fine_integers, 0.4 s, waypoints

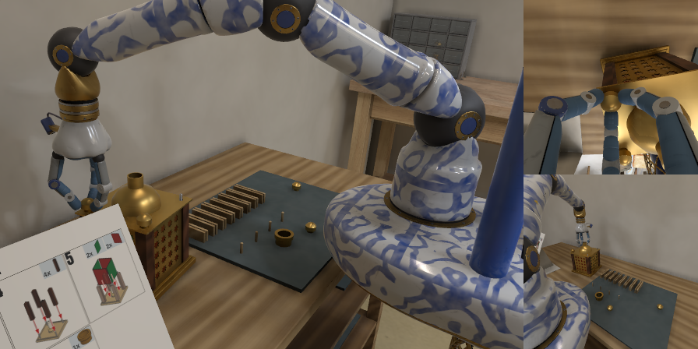R 560 345 168, 1 0 -100, -53 -85 0, 20, tips 0 -18 147, 16 10 147, -15 9 146. Base. Camera -58 820 542, 46 -80 -39, -85 -52 6
55974,34484,16767,30181,-8642,93,2008,0,-1794,14662,1559,962,14651,-1515,944,14646,0,0,0

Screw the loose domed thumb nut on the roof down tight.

55989,34413,16887,31197,2876,112,2599,0,-2154,14596,1835,1100,14603,-1795,1125,14603,-3,9,1
